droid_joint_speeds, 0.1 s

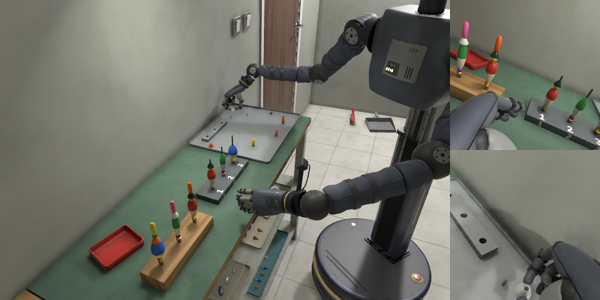R joints -10 42 40 72 61 -58 -16, 393 -669 34, 13 18 -97, 89 -45 4, 8, tips 18 30 107, 18 61 109, 6 43 67, -10 41 60, -22 40 55. L joints 55 15 -57 40 121 -50 -19, 665 14 112, -30 -79 -54, -92 38 -4, 96, tips 15 12 123, 21 -106 124, 4 -106 125, -12 -107 122, -28 -104 102. Torso joints 803. Base. Camera 1077 660 755, -36 -76 -54, -89 46 -5

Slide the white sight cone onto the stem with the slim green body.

[0.13, -0.03, -0.31, 0.48, -0.18, -0.17, 0.35, 0.96, 0.000, 0.000, 0.000, 0.000, 0.000, 0.000, 0.000, 0.000, 0.000, 0.001, 0.012, 0.003, 0.000, 0.000, 0.000, -0.01, 0.02, -0.01, 0.05, -0.01, 0.02, 0.02, 0.00, 0.000, 0.000, 0.000, 0.000, 0.000, 0.000, 0.000, 0.000, 0.000, 0.000, 0.000, 0.000, 0.000, 0.000, 0.000, 0.000, 0.000, 0.000, 0.00]
